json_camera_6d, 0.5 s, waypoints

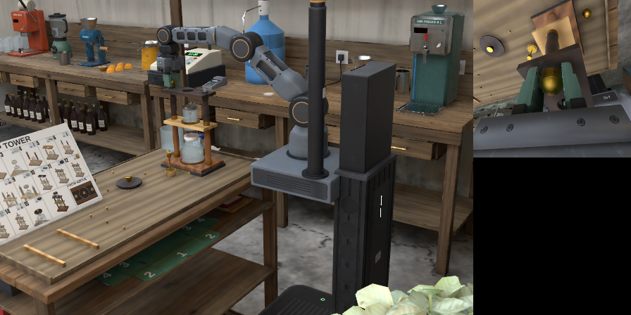R -255 -294 2241, 3 94 34, 75 -24 61, 27. Base. Camera 833, -4 -94 -34
{"arm": {"position": [-0.255, -0.294, 2.241], "rotation": [-0.659, -0.238, 0.713, 0.751, -0.245, 0.613], "gripper": 0.027}, "base": [0.000, 0.000, 0.000]}

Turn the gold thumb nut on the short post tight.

{"arm": {"position": [-0.255, -0.294, 2.241], "rotation": [0.351, -0.327, 0.877, 0.936, 0.093, -0.340], "gripper": 0.000}, "base": [0.000, 0.000, 0.000]}
